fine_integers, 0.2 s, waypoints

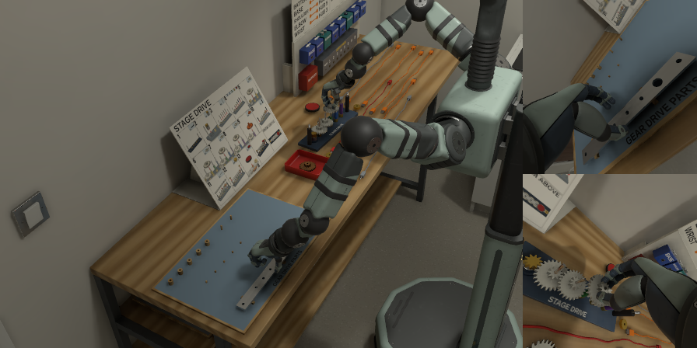R 568 -154 102, 0 0 -100, 95 -31 1, 13, tips 12 26 104, 20 52 105, 5 53 105, -8 36 47. L 389 563 45, 0 0 -100, -100 -2 0, 42, tips 13 -12 104, 20 -67 105, 5 -67 105, -9 -34 55. Base. Camera -241 1445 1203, 46 -64 -62, -84 -53 -7
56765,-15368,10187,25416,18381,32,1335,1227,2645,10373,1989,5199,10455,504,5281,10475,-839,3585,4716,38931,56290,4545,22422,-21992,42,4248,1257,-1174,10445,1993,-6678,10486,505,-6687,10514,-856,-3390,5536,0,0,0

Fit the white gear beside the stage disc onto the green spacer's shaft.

56856,-15363,8438,25827,18001,-42,0,1323,4189,9854,1807,4413,10142,507,4398,10147,-838,3593,4718,38920,56280,4548,22420,-21987,44,4258,1267,-1153,10441,1994,-6672,10487,583,-6746,10505,-854,-3390,5546,-1,1,-2
